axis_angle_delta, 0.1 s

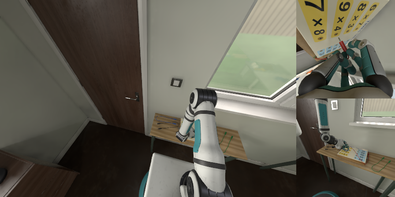R 526 -100 101, 61 -51 -61, 44 -42 79, 15, tips 0 28 100, 23 -8 147, 8 5 144, -8 4 143, -23 -8 147. Base. Camera 19 207 1016, 65 17 -74, 25 -97 0

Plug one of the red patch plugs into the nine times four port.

position: 0.0 -0.1 -0.3; rotation: -0.92 -0.39 0.00 3.1; gripper: 0.0; thumb: 0.0 0.0 0.0; index: 0.0 0.0 0.0; middle: -0.7 -0.1 -0.3; ring: 0.7 0.0 -0.3; little: 0.0 0.0 0.0
base: 0.0 0.0 0.0
